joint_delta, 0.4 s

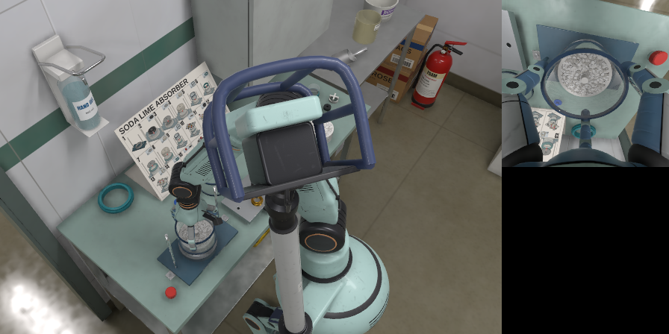R joints -27 7 130 -8 35 -35, 293 158 125, 0 -1 -100, 36 93 -1, 113, tips 0 -66 147, 56 32 147, -55 32 147. Torso joints 247. Base. Camera -225 551 1283, 37 -47 -80, -78 -62 0

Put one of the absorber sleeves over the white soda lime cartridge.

R501512504496483503485t500518501i477488500m524486499
